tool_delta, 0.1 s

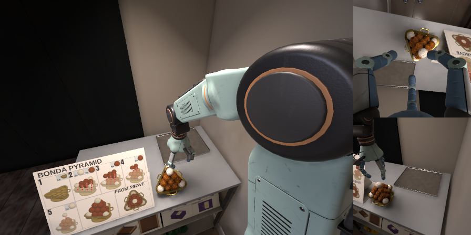R 10 510 380, 0 100 0, -100 0 6, 69, tips 0 -43 146, 37 21 146, -37 21 146. Base. Camera 739, 0 59 81, 100 0 0

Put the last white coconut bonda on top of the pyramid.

R498460483501500500501t500500500i500500500m500500500 B500500500
